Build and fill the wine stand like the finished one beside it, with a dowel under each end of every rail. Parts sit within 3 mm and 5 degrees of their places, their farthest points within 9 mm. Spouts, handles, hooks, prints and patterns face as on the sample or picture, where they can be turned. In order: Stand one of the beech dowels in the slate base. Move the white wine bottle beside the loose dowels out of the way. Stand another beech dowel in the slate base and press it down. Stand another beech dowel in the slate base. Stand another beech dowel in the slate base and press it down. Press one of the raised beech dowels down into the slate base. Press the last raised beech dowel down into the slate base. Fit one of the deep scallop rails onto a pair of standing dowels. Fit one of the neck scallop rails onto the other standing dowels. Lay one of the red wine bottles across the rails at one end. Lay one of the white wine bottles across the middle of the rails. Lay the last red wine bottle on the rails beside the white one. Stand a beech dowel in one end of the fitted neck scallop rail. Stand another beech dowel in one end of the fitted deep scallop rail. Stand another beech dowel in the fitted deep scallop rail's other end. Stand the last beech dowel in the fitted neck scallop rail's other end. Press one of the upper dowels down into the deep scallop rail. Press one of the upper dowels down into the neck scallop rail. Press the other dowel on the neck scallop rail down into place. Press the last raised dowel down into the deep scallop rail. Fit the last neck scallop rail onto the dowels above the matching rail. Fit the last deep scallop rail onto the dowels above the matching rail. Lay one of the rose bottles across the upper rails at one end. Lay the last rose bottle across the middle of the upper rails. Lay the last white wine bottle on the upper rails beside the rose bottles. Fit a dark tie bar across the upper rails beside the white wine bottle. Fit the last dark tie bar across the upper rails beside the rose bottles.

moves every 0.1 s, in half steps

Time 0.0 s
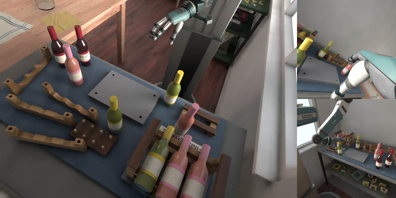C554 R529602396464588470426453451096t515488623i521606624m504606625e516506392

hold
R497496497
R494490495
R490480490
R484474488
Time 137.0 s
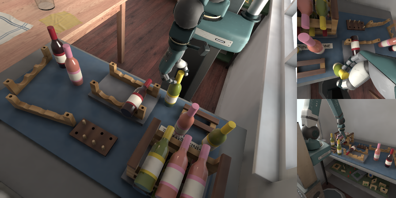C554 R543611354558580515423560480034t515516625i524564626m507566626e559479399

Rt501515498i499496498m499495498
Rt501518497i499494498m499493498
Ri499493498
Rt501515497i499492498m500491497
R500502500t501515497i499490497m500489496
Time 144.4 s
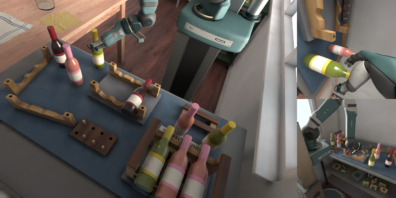C554 R459621402422550536457499410071t515504624i523590626m506589626e515500411

R503580500515490525500
R504574501510494518500
R503558500506496511500
R501540499504498507500
R500518500
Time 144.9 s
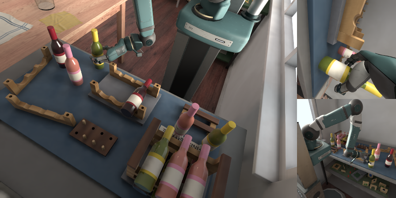C554 R460635402415537536461501408071t515504624i523590626m506589626e500523406

R500506500
hold
hold
Rt501507501i500496500m500495500
hold
Rt500506500m500495500
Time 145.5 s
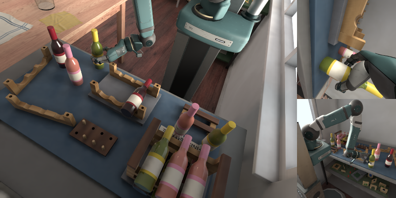C554 R460636402415538536461500408062t515509625i523586626m506585626e500524406

Ri500496500m500495500
Rt500502500i500496500m500495500
Rt500503500i500496500m500495500
Rt500504500i500496500m500495500
Ri500495500m500494500
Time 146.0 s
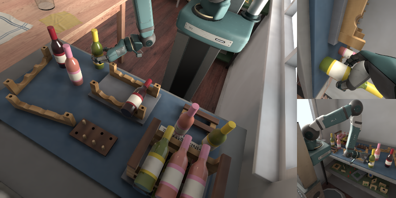C554 R460635402415538536461500408052t515513625i523581626m506579626e500524406

Rt500504500i500495500m500500499
Rt500504500i500495500
Rt500501500i500499500m500498500
Rt501510499i500494499m500491499
Rt502521496i499489498m500487497
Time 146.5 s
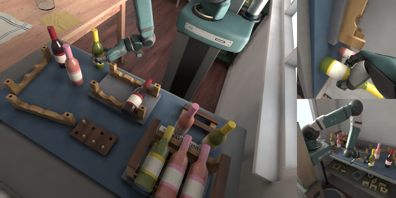C554 R460636402415538536461500408047t515515625i524578625m506577626e500524406

Rt502529493i499485497m500485496
hold
Rt502530493i499485498m499484496
hold
Ri498485497
hold
R500492500
R500480500497500500500
R499464499491504495500
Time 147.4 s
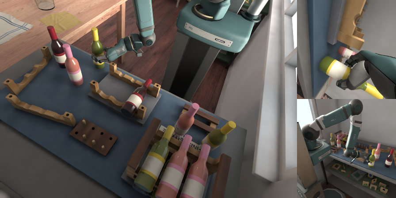C554 R459634402415538536461500408045t516516625i523576625m506576625e501523406

R496452499481508488500
R494438500470514480500
R493426502462520473500
R492420500457524467500
R491422497454528468500
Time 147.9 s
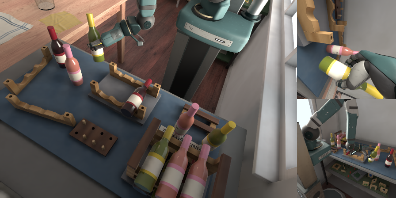C554 R458620402429563533447485416045t516516625i523576625m506576625e515500412

R494430492454528468500
R498442487454530468500
R504456479455530466500t500530492
R512474470455530466500
R519494460456530465500
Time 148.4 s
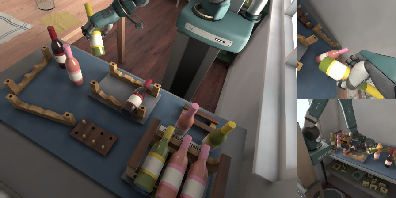C554 R460608397460590516422476442045t516516625i523576625m506576625e534484417

R527514448456530465500
R531524441458530463500
R535530439461532463500
R536530441462534462500
R538534442465538462500
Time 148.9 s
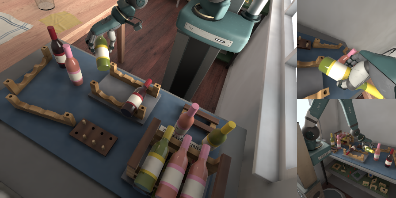C554 R469615382492599489404489474045t515516624i523576625m506576626e533485412

R536532441466540460500
R539534441470540461500
R542534441473542461500
R546536442477544460500
R549536445480546460500
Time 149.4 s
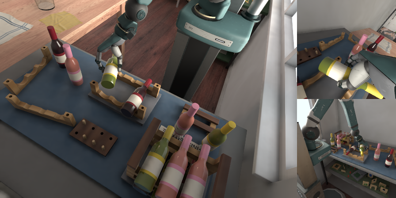C554 R480624366517591462403522510045t514516624i523576625m506576626e530490403

R551536446483546462500
R549538450488544466500
R542540458492538471500
R530538471497526480500
R517532485498514490500
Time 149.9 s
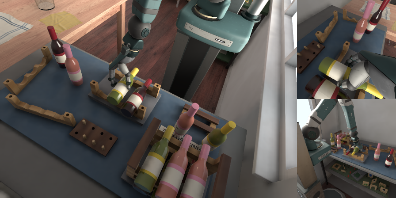C554 R491634354525581446421549537045t514516624i523576625m506576626e528496393

R507520496
R503508500
R500500500500500500500
R500498500
hold
R500500500
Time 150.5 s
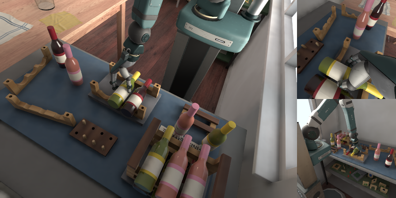C554 R492637353525580445423550539045t514516624i523576625m506576626e527498391

R499504501499502501500
R497508500497502503500
R499510501
R500506500
hold
